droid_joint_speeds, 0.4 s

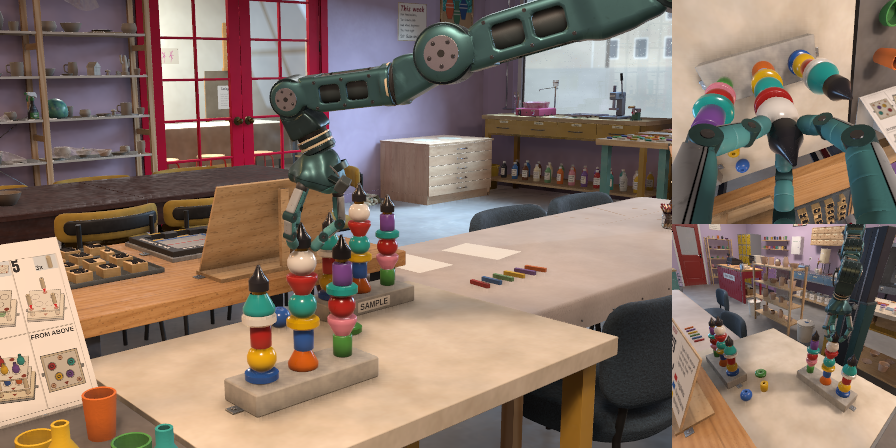R joints -43 67 17 -7 -108 -18, 498 394 270, 12 22 -97, 48 84 25, 30, tips 0 -23 152, 20 12 153, -20 12 153. Torso joints 824. Base. Camera -710 929 549, 88 -44 -19, -45 -90 -1

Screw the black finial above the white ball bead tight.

[-0.02, -0.06, 0.14, -0.49, 0.27, -1.40, 0.76, 0.000, -0.014, 0.000, 0.011, 0.007, 0.000, -0.013, 0.008, -0.001, -0.001, 0.000, 0.000, 0.000]
